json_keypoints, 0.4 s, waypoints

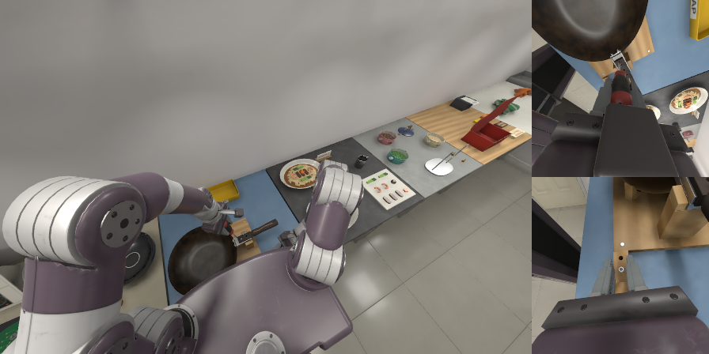R 186 -153 40, -6 77 -64, 99 11 5, 23. L 303 -4 258, 0 -17 -98, 80 -60 10, 31. Base. Camera 9 -33 892, 56 -25 -79, -41 -91 0
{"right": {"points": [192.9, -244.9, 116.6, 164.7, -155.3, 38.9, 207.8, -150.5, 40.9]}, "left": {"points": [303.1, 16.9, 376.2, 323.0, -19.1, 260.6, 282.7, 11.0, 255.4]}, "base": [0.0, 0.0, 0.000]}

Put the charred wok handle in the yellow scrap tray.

{"right": {"points": [192.8, -246.9, 121.9, 164.9, -157.2, 44.1, 208.3, -152.6, 46.1]}, "left": {"points": [303.1, 16.6, 374.9, 318.9, -16.6, 258.8, 286.2, 7.9, 254.7]}}
